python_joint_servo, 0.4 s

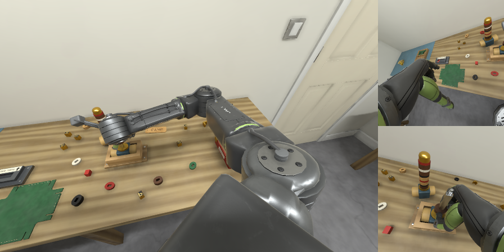R joints 74 37 -83 113 35 -97 128, 526 -134 108, 28 26 -92, 67 -75 0, 15, tips 17 24 107, 19 62 108, 6 45 63, -10 42 56, -22 42 51. L joints 107 51 -72 122 81 -98 69, 427 176 321, 0 0 -100, -100 0 0, 72, tips 15 12 123, 15 -106 124, 6 -44 74, -10 -40 66, -21 -39 59. Torso joints 383. Base. Head -48 45. Camera 77 -59 554, 47 -52 -71, -74 -68 0
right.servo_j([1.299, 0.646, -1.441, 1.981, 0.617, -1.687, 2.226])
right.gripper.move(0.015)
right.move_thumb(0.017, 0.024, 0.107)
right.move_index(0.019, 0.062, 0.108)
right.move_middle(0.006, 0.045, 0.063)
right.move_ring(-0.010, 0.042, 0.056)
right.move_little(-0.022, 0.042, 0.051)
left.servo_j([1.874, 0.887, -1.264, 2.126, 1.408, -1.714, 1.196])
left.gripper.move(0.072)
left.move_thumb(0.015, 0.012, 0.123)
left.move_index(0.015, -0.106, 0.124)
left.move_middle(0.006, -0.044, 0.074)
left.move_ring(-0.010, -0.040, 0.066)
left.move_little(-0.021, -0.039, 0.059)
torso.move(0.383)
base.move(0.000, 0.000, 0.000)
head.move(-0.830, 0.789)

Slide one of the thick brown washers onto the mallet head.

right.servo_j([1.255, 0.643, -1.477, 1.961, 0.563, -1.646, 2.251])
right.gripper.move(0.000)
right.move_thumb(0.016, 0.027, 0.105)
right.move_index(0.020, 0.052, 0.103)
right.move_ring(-0.010, 0.042, 0.057)
left.servo_j([1.876, 0.886, -1.263, 2.125, 1.410, -1.715, 1.195])
left.move_index(0.016, -0.106, 0.124)
torso.move(0.382)
